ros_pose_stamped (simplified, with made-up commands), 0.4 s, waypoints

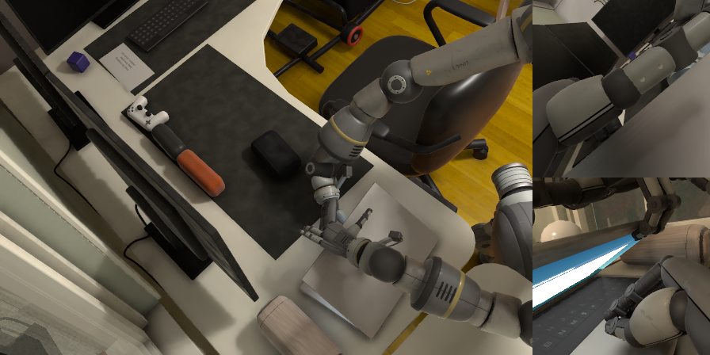R 652 -4 33, -57 63 -52, 58 76 29, 0, tips 12 35 104, 18 42 106, 3 41 105, -10 43 102, -17 43 91. L 707 3 94, 33 -34 -88, -62 62 -47, 0, tips 104 -16 34, 15 -25 81, 4 -27 81, -11 -93 101, -30 -101 75. Camera 686 521 1252, 11 -52 -85, -98 8 -18
right_pose: {position: {x: 0.6518, y: -0.0045, z: 0.0328}, orientation: {x: -0.209, y: -0.847, z: -0.274, w: 0.406}}
right_gripper: {position: 0.0000}
right_thumb: {thumb_x: 0.0122, thumb_y: 0.0348, thumb_z: 0.1041}
right_index: {index_x: 0.0180, index_y: 0.0424, index_z: 0.1056}
right_middle: {middle_x: 0.0031, middle_y: 0.0408, middle_z: 0.1052}
right_ring: {ring_x: -0.0096, ring_y: 0.0430, ring_z: 0.1018}
right_little: {little_x: -0.0174, little_y: 0.0432, little_z: 0.0911}
left_pose: {position: {x: 0.7071, y: 0.0029, z: 0.0939}, orientation: {x: -0.371, y: 0.896, z: -0.227, w: 0.091}}
left_gripper: {position: 0.0000}
left_thumb: {thumb_x: 0.1036, thumb_y: -0.0158, thumb_z: 0.0344}
left_index: {index_x: 0.0152, index_y: -0.0250, index_z: 0.0807}
left_middle: {middle_x: 0.0040, middle_y: -0.0268, middle_z: 0.0806}
left_ring: {ring_x: -0.0106, ring_y: -0.0934, ring_z: 0.1010}
left_little: {little_x: -0.0298, little_y: -0.1007, little_z: 0.0752}

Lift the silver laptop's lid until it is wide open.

right_pose: {position: {x: 0.6533, y: -0.0106, z: 0.0148}, orientation: {x: -0.216, y: -0.846, z: -0.266, w: 0.408}}
right_thumb: {thumb_x: 0.0132, thumb_y: 0.0387, thumb_z: 0.1030}
right_index: {index_x: 0.0176, index_y: 0.0399, index_z: 0.1051}
right_middle: {middle_x: 0.0033, middle_y: 0.0410, middle_z: 0.1048}
right_ring: {ring_x: -0.0105, ring_y: 0.0418, ring_z: 0.1019}
right_little: {little_x: -0.0234, little_y: 0.0436, little_z: 0.0918}
left_pose: {position: {x: 0.6888, y: 0.0245, z: 0.1339}, orientation: {x: -0.373, y: 0.895, z: -0.226, w: 0.090}}
left_gripper: {position: 0.0007}
left_thumb: {thumb_x: 0.1039, thumb_y: -0.0158, thumb_z: 0.0344}
left_index: {index_x: 0.0171, index_y: -0.0263, index_z: 0.0776}
left_middle: {middle_x: 0.0046, middle_y: -0.0308, middle_z: 0.0794}
left_ring: {ring_x: -0.0106, ring_y: -0.0941, ring_z: 0.1011}
left_little: {little_x: -0.0298, little_y: -0.1008, little_z: 0.0752}
